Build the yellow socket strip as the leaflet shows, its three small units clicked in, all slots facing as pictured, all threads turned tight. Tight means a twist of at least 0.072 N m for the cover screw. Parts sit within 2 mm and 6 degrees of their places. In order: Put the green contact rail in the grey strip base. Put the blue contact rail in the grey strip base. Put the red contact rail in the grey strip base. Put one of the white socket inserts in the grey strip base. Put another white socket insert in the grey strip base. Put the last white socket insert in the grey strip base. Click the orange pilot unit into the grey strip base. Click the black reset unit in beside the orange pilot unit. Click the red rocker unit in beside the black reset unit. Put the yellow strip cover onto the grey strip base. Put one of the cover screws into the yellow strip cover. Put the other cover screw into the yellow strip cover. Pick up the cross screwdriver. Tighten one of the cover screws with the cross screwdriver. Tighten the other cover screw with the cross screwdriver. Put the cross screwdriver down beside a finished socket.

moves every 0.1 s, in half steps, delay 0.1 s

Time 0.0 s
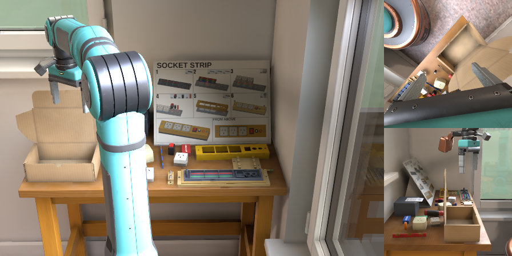C527 R410666603500600500415500553110

R502498498
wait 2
R503496495 B500502500
R505496495 B499503499
R505496495 B499504499
R507498494 B499504499
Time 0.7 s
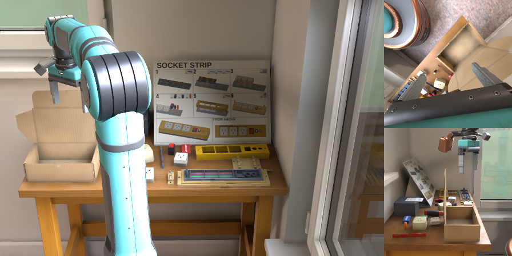C527 R410666603500600500415500553110

R509498494 B499504499
R511498493 B498505499
R512496491 B498506498
R514496491500498500500 B498507498
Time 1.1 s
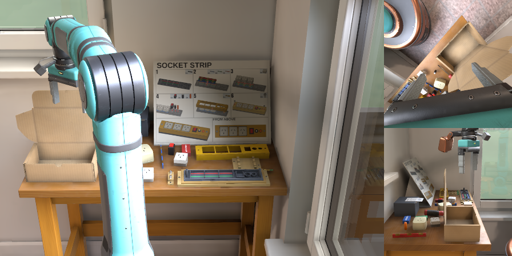C527 R410666603500600500415500553110

R516498490 B498508498
R518498490 B497508498
R518498490 B497509498
R520498487 B497510498
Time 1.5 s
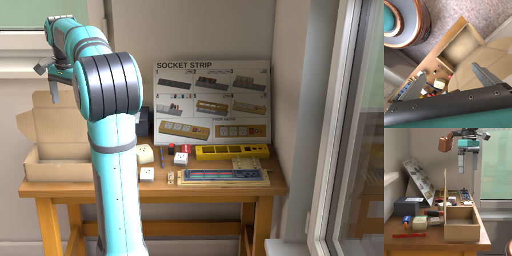C527 R410666603500600500415500553110

R520498487500498500500 B497511498
R522498487 B497511497
R524496486 B497511497
R526496486502498500500 B497512497
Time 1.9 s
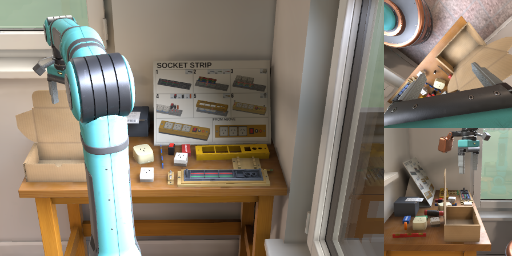C527 R409666603500600499415500553110

R526498486 B496513497
R527498486 B496514496
R527498484500498500500 B496514496
R529498483 B496514497
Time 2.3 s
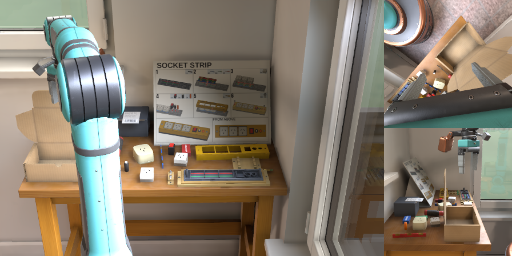C527 R409666604500600500416500554110

R529496483 B496514497
R531496483500498500500 B496515496
R533496482 B495516496
R533498482500496500500 B495516496
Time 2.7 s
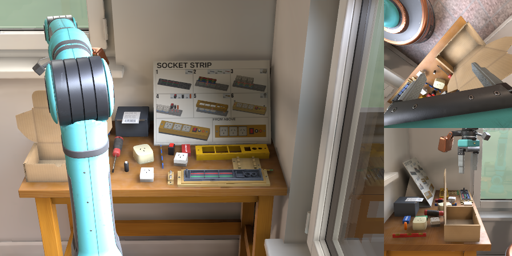C527 R409666604500600500416500554110

R532498480 B495516496
R535498482 B496517496
R535498482 B495517496
R535498482500498500500 B495517496
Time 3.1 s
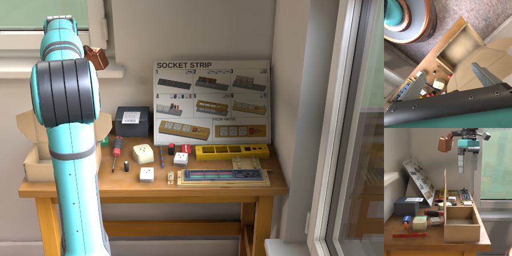C527 R409666604499600500415500553110

R534498480 B495517495
R536498479 B495518495
R537498481500498500500 B495518496
R534496480 B495518496
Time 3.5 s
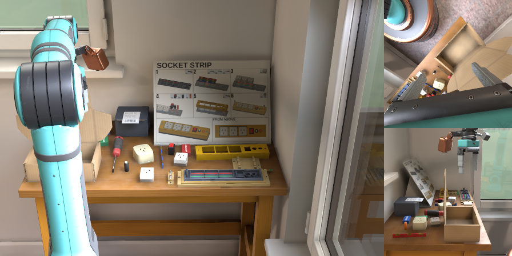C527 R409666604499600500416499554110

R537496481502496498500 B495518496
R537498481 B495518495
R536498479 B495518496
R536498479500498500500 B495518496
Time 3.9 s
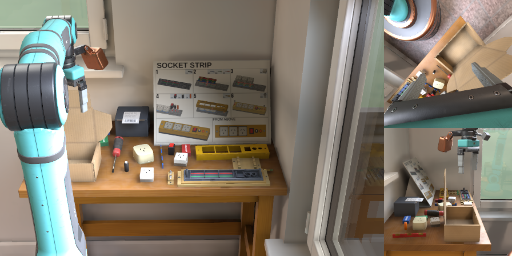C527 R408666604500600500415500553110

R536498479500498500500 B495518496
R535498482 B495518495
R535498482500496500500 B495517495
R535498482 B495517496
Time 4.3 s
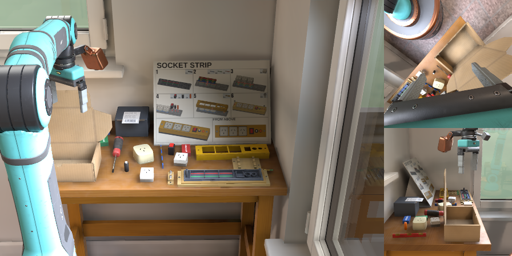C527 R408666604500600500416500554110

R534496480 B495517496
R534498480500498500500 B495517496
R533498482 B495517496
R533498482500498500500 B495516496
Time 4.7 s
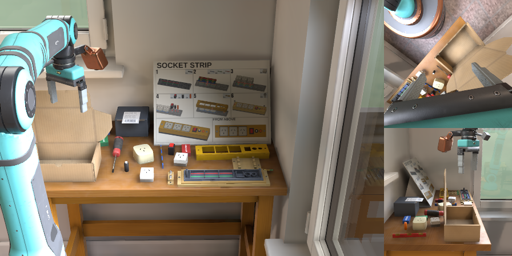C527 R408666604499600500415499553110

R531498483 B495516496
R533498482500498500500 B496515496
R531498483 B496515496
R531498485500498498500 B496515496
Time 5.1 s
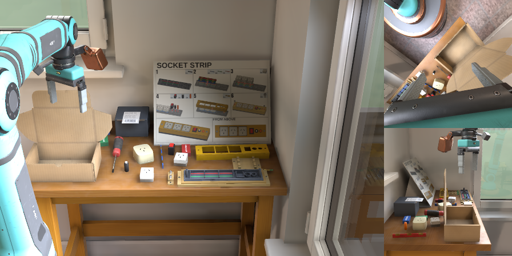C527 R408666604499600500415499553110

R529496483 B496515496
R527496486500498498500 B496514497
R527498486500498500500 B496513497
R526498486 B496512497
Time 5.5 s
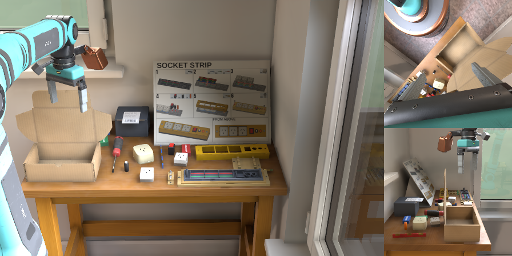C527 R408666604500600500416500554110

R524498486502498500500 B496512497
R524498486502498500500 B497512497
R522498487 B497511497
R520500487500498500500 B497510497
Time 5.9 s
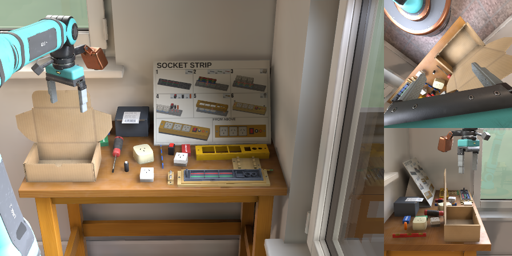C527 R408666604500600500415500553110

R520498487 B497509498
R518498488 B497509498
R516498490 B498509498
R514498491500498500500 B498508498
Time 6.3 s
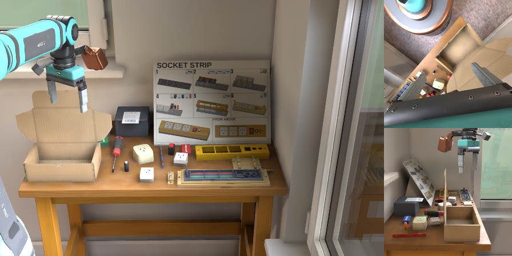C527 R408666604499600500415499553110

R515498493 B498507499
R513498493 B498506499
R511498493 B498505499
R509498494 B499504498
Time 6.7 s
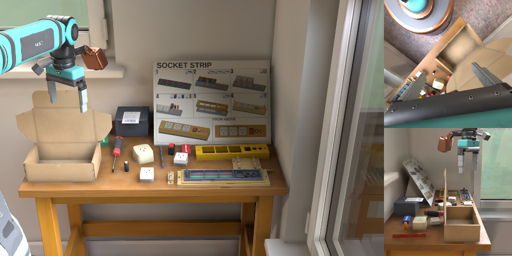C527 R408666604499600500415499553110

R509498494 B499504499
R507498494
B499502500
R503496495
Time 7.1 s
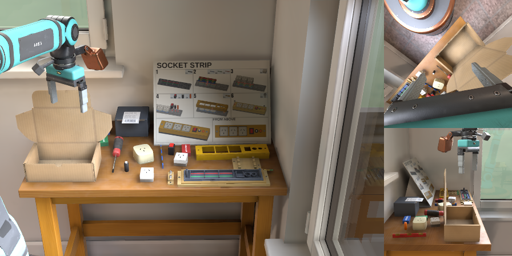C527 R408666604499600500415499553110

hold
hold
hold
hold
R516494498502502500460
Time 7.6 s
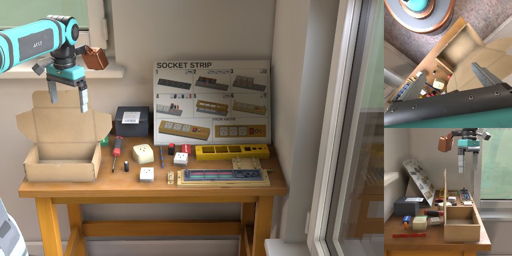C527 R409666603499600500415499553110

R537490502503504497460
R575490504509512494460
R604496507514518491460
R631502507517524486460
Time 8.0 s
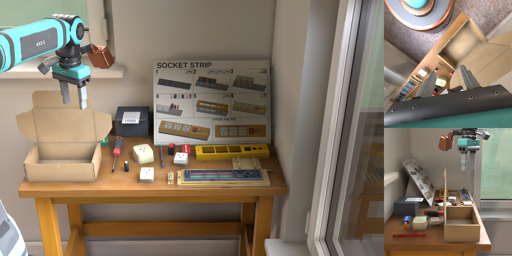C527 R417665604501600503418499557037

R643508509521526483476
R652514509522528481500
R654518510522530479500
R656520510521530477500
